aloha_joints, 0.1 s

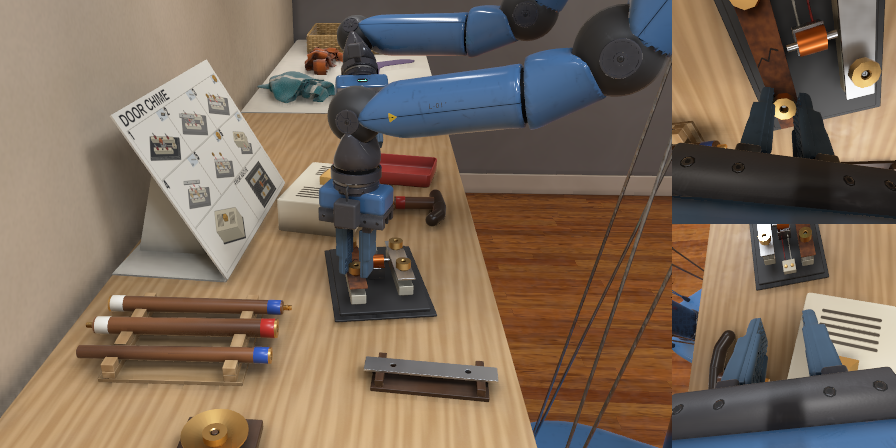R joints 22 18 69 41 -106 68, 496 -233 157, -6 70 -71, 100 9 0, 36. L joints -20 21 58 0 -79 88, 521 54 58, 0 0 -100, -93 38 0, 22. Torso joints 840. Base. Camera 545 879 509, 1 -91 -42, -100 0 -1
[-0.353, 0.370, 1.008, -0.003, -1.379, 1.539, 0.23, 0.387, 0.315, 1.198, 0.715, -1.852, 1.181, 0.39, 0.840, 0.000, 0.000, 0.000]

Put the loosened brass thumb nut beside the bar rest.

[-0.353, 0.373, 1.002, -0.002, -1.377, 1.974, 0.00, 0.387, 0.316, 1.197, 0.715, -1.851, 1.181, 0.39, 0.840, 0.000, 0.000, 0.000]
